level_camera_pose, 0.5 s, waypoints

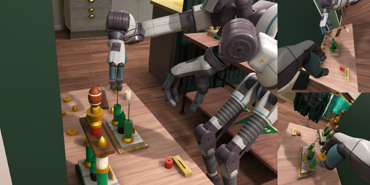R -57 484 981, 0 100 -3, -10 -3 -99, 30, tips 22 30 154, 34 81 155, 9 80 155. L 158 403 713, 0 100 1, 86 1 -51, 39, tips 21 -28 153, 34 -88 155, 9 -88 155. Base. Camera 698, 3 47 88, 100 -6 0
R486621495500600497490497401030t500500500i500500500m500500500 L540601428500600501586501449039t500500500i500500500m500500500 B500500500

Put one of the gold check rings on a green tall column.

R486636495500600497490497401016t501516497i499493498m500491497 L539601428500600501586501449039
